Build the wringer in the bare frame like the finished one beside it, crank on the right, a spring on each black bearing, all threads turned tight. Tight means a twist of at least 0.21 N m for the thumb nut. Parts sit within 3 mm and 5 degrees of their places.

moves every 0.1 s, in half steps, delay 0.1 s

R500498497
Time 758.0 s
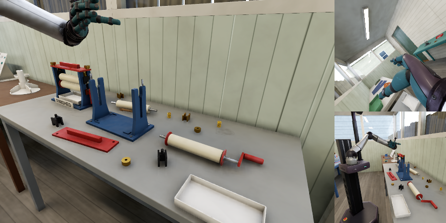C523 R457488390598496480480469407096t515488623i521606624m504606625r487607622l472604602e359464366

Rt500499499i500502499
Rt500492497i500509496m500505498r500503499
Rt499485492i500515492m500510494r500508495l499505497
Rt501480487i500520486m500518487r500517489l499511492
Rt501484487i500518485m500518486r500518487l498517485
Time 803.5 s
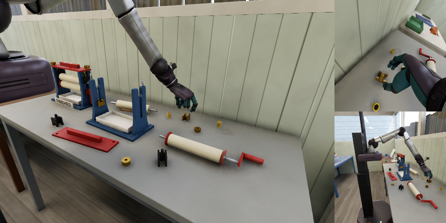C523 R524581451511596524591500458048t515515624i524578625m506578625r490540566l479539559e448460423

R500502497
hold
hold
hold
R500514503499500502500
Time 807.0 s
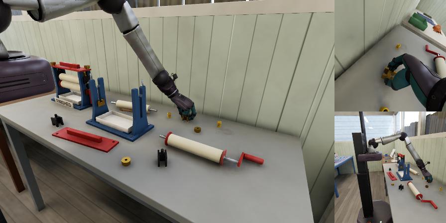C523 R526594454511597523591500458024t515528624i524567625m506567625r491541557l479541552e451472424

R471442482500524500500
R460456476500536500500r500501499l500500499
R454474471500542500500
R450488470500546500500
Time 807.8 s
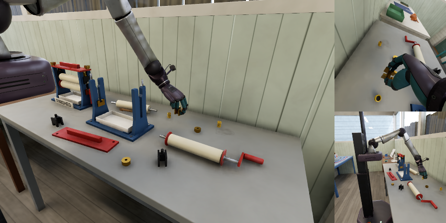C523 R516583448518597518572500431024t515528624i524567625m506567625r490542556l478542551e446461425

R470538480498528499500e497536516
R482546488500518500500e499544517
R491542492
R497530495
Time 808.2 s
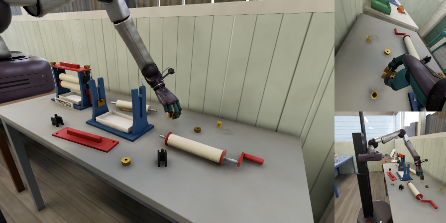C523 R509588444521597513556499417024t515528624i524567625m506567625r490542556l478542551e445465427

R500518497
R500510497
R501506498
hold
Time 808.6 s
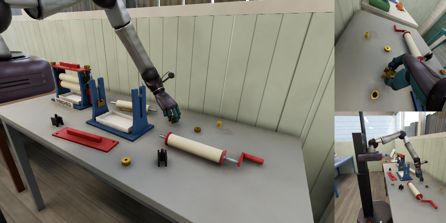C523 R509592443521597513555499416024t515528624i524567625m506567625r490542556l478542551e445468428

hold
hold
hold
R498506499499498502500
R498512499499496502500
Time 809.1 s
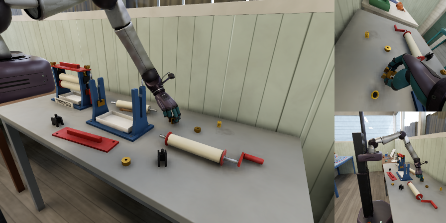C523 R509593443521597513555499417024t515528624i524567625m506567625r490542556l478542551e445469428

R498512499
Rt502518495i499491498m500490497
R500502497501500498500t500506499i500497500m500496499
R500500497504500495500t500499500i500501500m500501500
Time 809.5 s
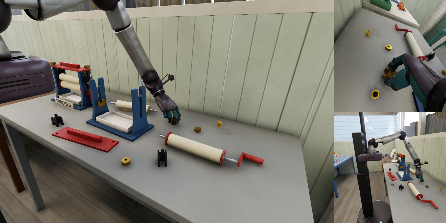C523 R509594443520597513556499417025t515528624i524568625m506567625r490542556l478542551e446470428

R498502496510500485500t500497500i500503500m500503500
R495502496519500474500t500496500i500505500m500505500
R494502495523500465500t500492500i500507500m500507500r500500503l500499504
R494502495526500462500t500494500i500503500m500504500r500499504l500499503
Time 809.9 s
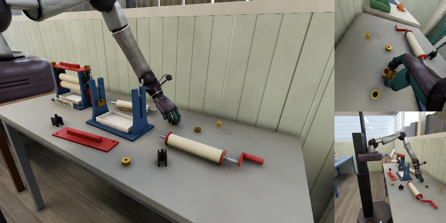C523 R509595443529594519556499417033t515524624i524572625m506572625r490542556l478541551e442471430

R495502493527500460500i500501500r500500505l501498506e375560559
R495502493529500461500r500499505l500500503
R497502495530500460500r500500503l500500503
R497502497529500461500r500500502
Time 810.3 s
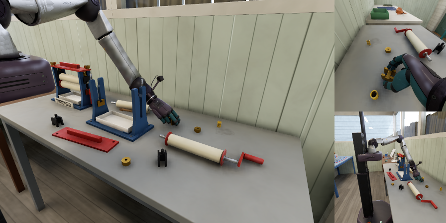C523 R509595443548582531556499417040t515519624i524574625m506574625r490541563l478540557e424478439

R498502499521500471500r500500502l501500502
R500500500513500484500
hold
Rt500506500i500495500m500495500r500499501l500499501
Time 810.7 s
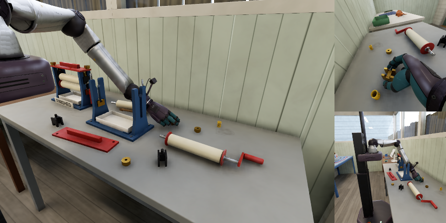C523 R509595443559570540556499417041t515519624i524574625m506574625r490541565l479540559e407492443

Rr500499501
Rt500505500i500495500m500495500
Rt500504500i500495500m500495500
Rt500504500i500495500m500495500
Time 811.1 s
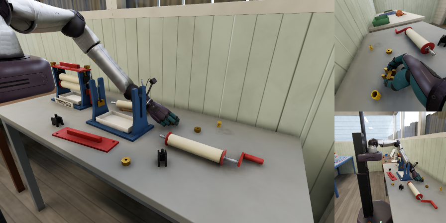C523 R509595443560570540556500417030t515525624i524569625m506569625r490540566l478539560e406493443

Rt500501500i500498500m500495500
Rt500509498i499496499m500496498r500500499l501500499
Rt501519494i499492497m499493496r500500497l501500497
Rt502527491i498489496m499489495
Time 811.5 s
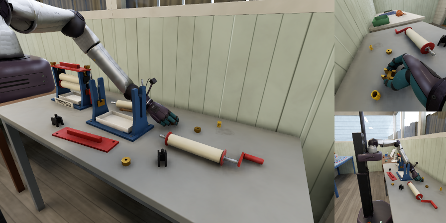C523 R509595443560570540556500417026t515526625i524566625m507566625r490540565l479539559e406493443

Rr500500497l501500497
Ri498487497m500488496r500500497
Rl501500498
Rr500500497l500500498
hold
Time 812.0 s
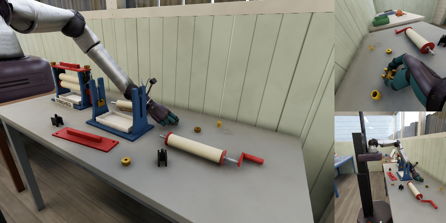C523 R509595443560570540556500417024t515527624i523566625m507566625r490540561l479539555e406493443

Rm499488495r500501497l500500498
R500486497
R500464497
R501436498r499501498l500501499
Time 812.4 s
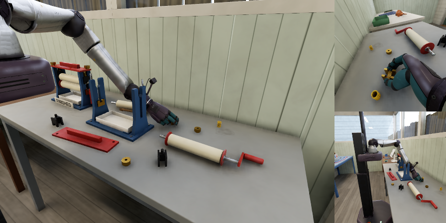C523 R509594443560570540556500417024t515527624i523566625m507566625r491541558l479539553e406492443

R501412498
R500392497
R500378497r500502499l500501499e489394488
R500370497
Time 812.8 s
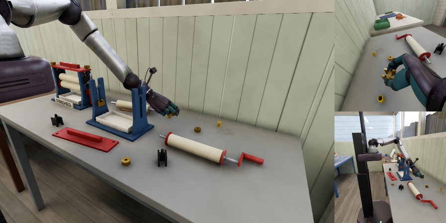C523 R509580443559570540556500417024t515527624i523566625m507566625r490542556l478540552e405481443

R500368497
R500374497
R501388496
R501410496
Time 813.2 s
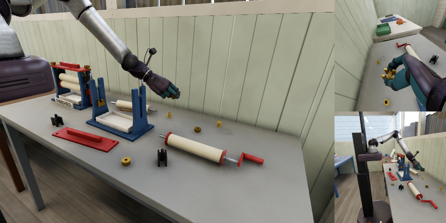C523 R509560443559570540556500417024t515527624i523566625m507566625r490543556l478541551e403462439

R503434497
R501454498
R501470498
R500480497
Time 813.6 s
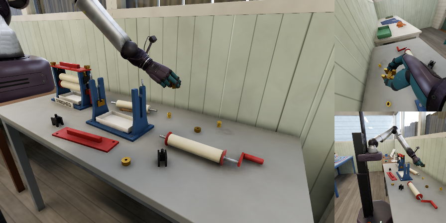C523 R509549443559570540556500417024t515527624i523566625m507566625r490543556l478541551e404450434

hold
R500492497
hold
hold
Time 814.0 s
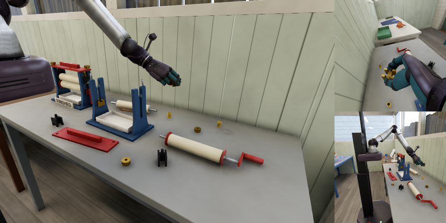C523 R509547443560570540556500417024t515527624i523566625m507566625r490543556l478541551e405447433

hold
hold
B496494500
B489485500
B482474501
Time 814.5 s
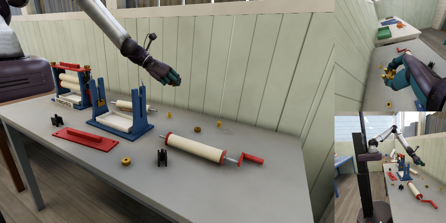C523 R509547443560570540556499417024t515527624i523566625m507566625r490543556l478541551e405447432

B475464501
B470456501
Rt504525492l500501500 B467451501
B465448502
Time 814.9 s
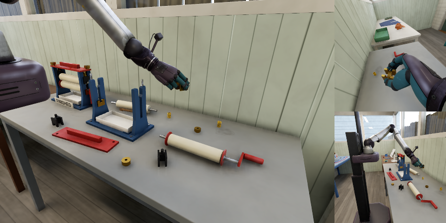C523 R517547424559570540556500417024t515527624i523566625m507566625r490543556l478541551e412447416

R500500500 B464448502
B466450502
B469455501
B473461501
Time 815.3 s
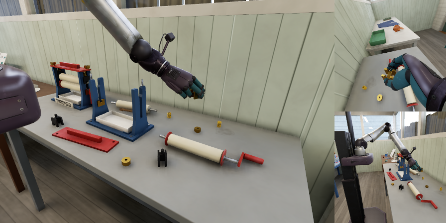C523 R528547400559570541557500418024t515527624i523566626m507566625r490543556l478542551e422447391

B479470501
B486480501
B493490500
hold
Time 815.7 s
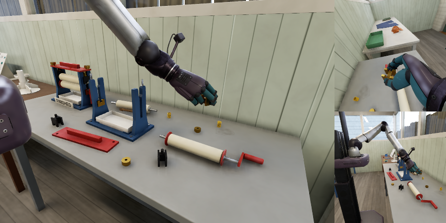C523 R534547387559570541557500418024t515527624i523566626m507566625r490543556l478542551e429447376

hold
hold
hold
hold
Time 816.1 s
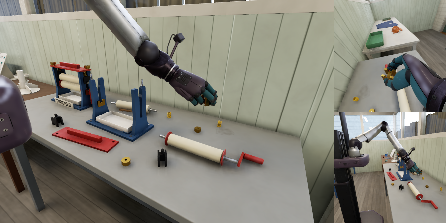C523 R533547388559570540557500418024t515527624i523566626m507566625r490543556l478542551e429447376

hold
hold
R478492508500496500500
R452486521500490500500
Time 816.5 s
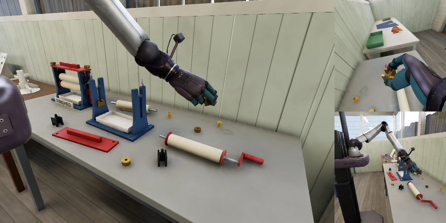C523 R534547387559570541557500418024t515527624i523566626m507566625r490543556l478542551e429447375

R420476538500484500500
R397470548500480500500e422464475
R383466555500478500500e416460468
R378464558500476500500
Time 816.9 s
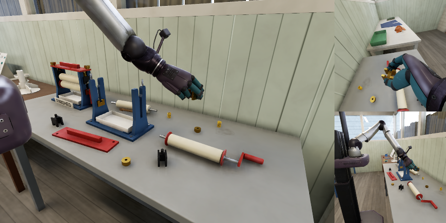C523 R521544394555570545564500423024t515527624i523566626m507566625r490543556l478542551e421443373

R377464560502476501500
R377464560502474501500
R377464560500474500500e439458451
R377464560500474500500t502525492i499487496m499489496e444462452
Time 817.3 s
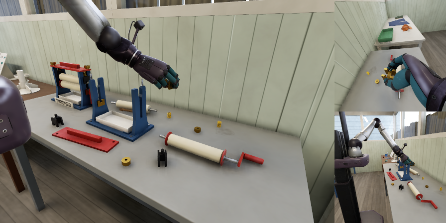C523 R501538404548570553574500432024t515527624i523566626m507566625r490543556l478542551e409436367

R375464559500476500500
R378468558502476501500
R396492549502480501500
R419518540500484500500
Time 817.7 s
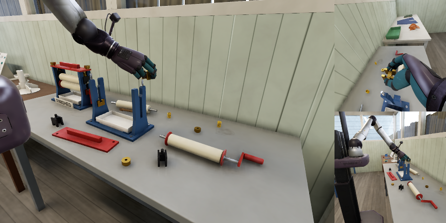C523 R483533413542570558581500442024t515527624i524566625m506566625r490543556l478542551e401430359

R450538524500490500500
R476542511e470538522
R490534502e476534520
R497524497e483526515
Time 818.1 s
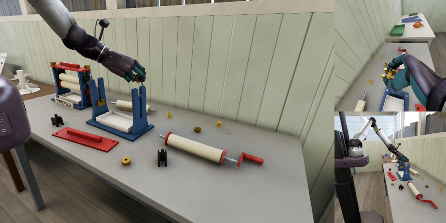C523 R472538419538570561585500447024t515527624i524566625m506566625r490543556l478542551e396433359

R500516497e492516509
Re498510506
R501504496
hold
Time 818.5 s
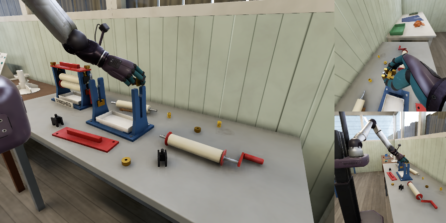C523 R472541419538570561585500448024t515527624i524566625m506566625r490543556l478542551e394436361

R501500496
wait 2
R504504495503500500500
R505512494504500498500
R505522494
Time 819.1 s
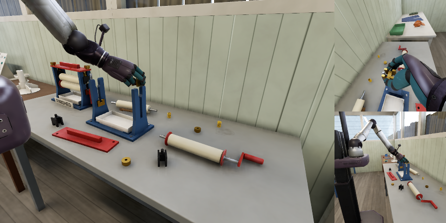C523 R472541419538570561585500448024t515527624i524566625m506566625r490543556l478542551e394436362

R504530495503500500500
R503538497
R503546497
R501552496
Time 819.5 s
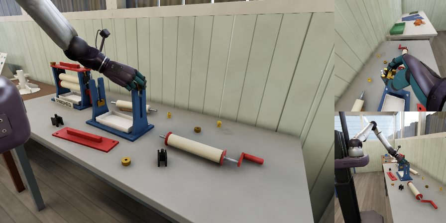C523 R473546419538568562585501448024t515527624i524566625m506566625r490543556l478542551e392441364

R500554497
R500560497
R500566497
R501574496
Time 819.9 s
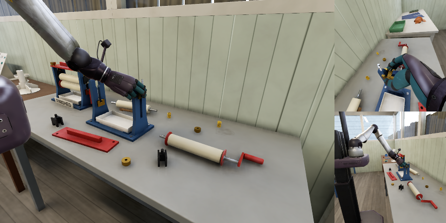C523 R473555419538568562585501448024t515527624i524566625m506566625r490543556l478542551e390449368

R500578497e486578527
R501578496e485578524
R500572497e488574521
R501558496
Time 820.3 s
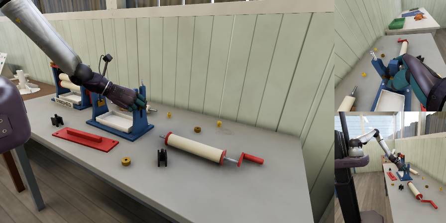C523 R473567419538568562585501448024t514527624i524566625m506566625r490543556l478542551e388461373

R500544497
R501528496
hold
hold
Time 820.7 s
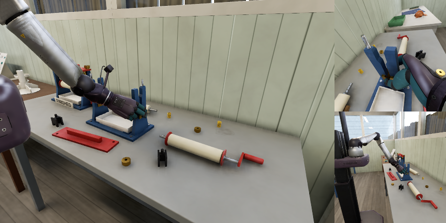C523 R473576419538568562585501448024t514527624i524566625m506566625r490543556l478542551e387469375

hold
R501500498
hold
Rt502513497i499493498m500494498
Rt501500500i500499500m500499500
R501498498t500498500i500502500m500502500
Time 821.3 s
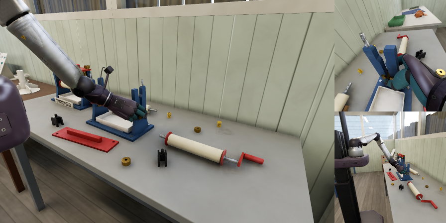C523 R473576418538568562585501448025t515527624i524566625m506566625r490543556l478542551e387469375

Rt500497500i500504500m500505500
Rt500491500i500510500m500510500r500499502l500499501
Rm500508500r500496504l501497503
Rt500495500r500499505l500499504
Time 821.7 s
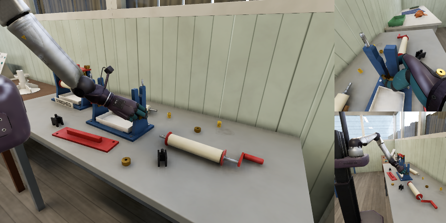C523 R473576419538569562585501448035t515522625i524571626m506572625r490543556l478542551e387469375

Ri500501500m500501500r500499503l501499503
R499496494r500501504l500501504
R491482482l501499504
R481464466r500500503l501499504
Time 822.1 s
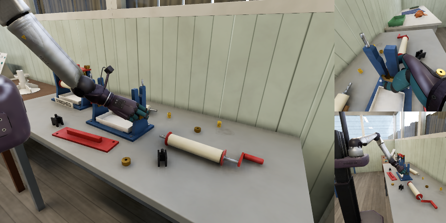C523 R473576419538568562585501448045t515517625i524576626m506577625r490541561l478540556e387469375

R472448452r500500502
R470442442498500499500t500495500i500506500m500505500
R475448439493494497500t500491500i500509500m500509500r500499501e454458455
R486462437487486494500r500499501e449482458
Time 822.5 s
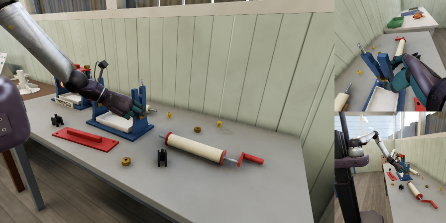C523 R469569413538569562585501448047t515516625i524578626m506578625r490541565l479539559e383462371

R503484446479476491500t500496500
R517502454473470489500
R531512466469466488500
R538514472467466486500e453584488
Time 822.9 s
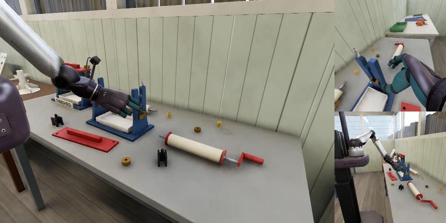C523 R468566404534573559590492458062t515508625i524585626m506585625r490540566l479539560e374463365

R546514475467466486500e496552512
R549516478467466486500
R551516482466464488500
R548518485466464488500
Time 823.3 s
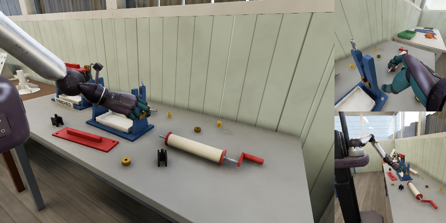C523 R474568400530581551595479478062t515508625i524585626m506585625r490540566l479539560e371472366

R546516488466462488500
R547516487467462486500
R550514486469464488500
R553514486469464488500
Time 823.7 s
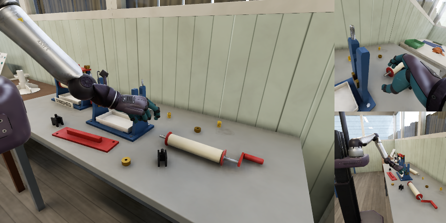C523 R482571398526588541596471502062t515508625i524585626m506585625r490540566l479539560e384471374

R554514484468464489500
R554514484467464486500
R558514483467464486500
R558514483467464486500e558524524
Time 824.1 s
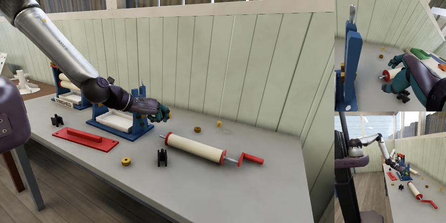C523 R490574395525592529591467527062t515508625i524585626m506585625r490540566l479539560e395472379

R562512481467464486500e559526522
R562512478467464486500e559530519
R566512476467464486500e560530518
R566512476469464488500e561530516
